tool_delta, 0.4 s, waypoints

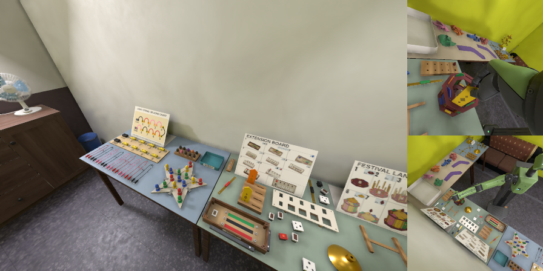R 764 506 93, 4 100 -3, 33 -4 -94, 0, tips 15 40 124, 23 54 125, 6 54 125, -10 43 55. Base. Camera 1573, 0 58 82, 100 0 0

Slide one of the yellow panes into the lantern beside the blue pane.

R500500515499500498501t501514495i499493497m500494497r500500500 B500500500
